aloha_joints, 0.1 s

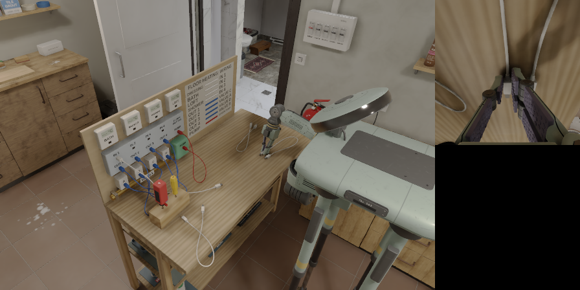R joints 96 85 -78 98 102 -99 -77, 586 -325 823, 4 26 -96, -99 16 0, 13. Torso joints 593. Base. Camera -51 908 1919, 49 -62 -62, -78 -63 1
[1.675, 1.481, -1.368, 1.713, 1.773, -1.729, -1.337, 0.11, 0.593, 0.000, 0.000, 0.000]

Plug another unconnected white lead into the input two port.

[1.674, 1.495, -1.360, 1.716, 1.789, -1.732, -1.329, 0.00, 0.593, 0.000, 0.000, 0.000]
